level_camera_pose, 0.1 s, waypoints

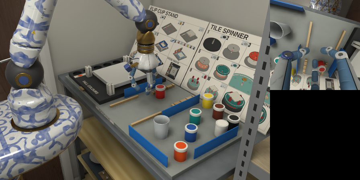R 23 507 911, -3 100 2, -30 -2 95, 36, tips 0 -26 147, 23 13 147, -23 13 146. Base. Camera 644, -1 49 87, 100 3 0
R506627478497600502470498595036t500500500i500500500m500500500 B500500500

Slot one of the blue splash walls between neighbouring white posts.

R525627460499600500460499592036i500500499m501500500
